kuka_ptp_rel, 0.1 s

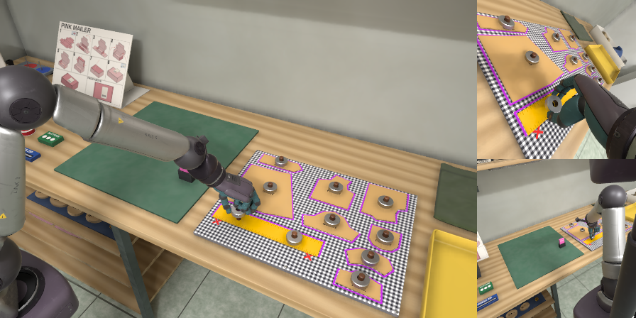R joints 33 29 4 101 -49 24 69, 511 -309 54, 0 0 -100, 52 -85 0, 34, tips 15 22 124, 23 70 125, 6 70 125, -11 43 56, -22 42 51. Torso joints 563. Base. Camera -83 -621 746, 70 36 -61, 45 -89 -1

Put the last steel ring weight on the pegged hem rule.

PTP_REL {A1 -0.28, A2 0.23, A3 -0.35, A4 0.10, A5 -0.30, A6 -0.32, A7 0.44}
GRIP(18.6)
